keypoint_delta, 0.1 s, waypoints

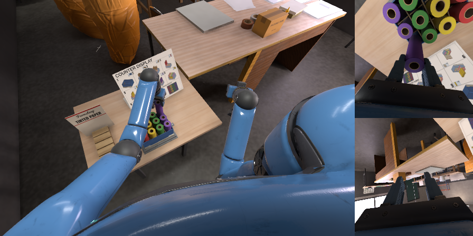R 282 565 506, 16 60 79, -98 0 20, 47. L -104 676 500, 5 99 15, -96 1 27, 39. Base. Camera 1755, 0 86 51, 100 0 0

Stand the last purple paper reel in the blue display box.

R501500500498500501498501500 L502514499535500492460501512 B500500500
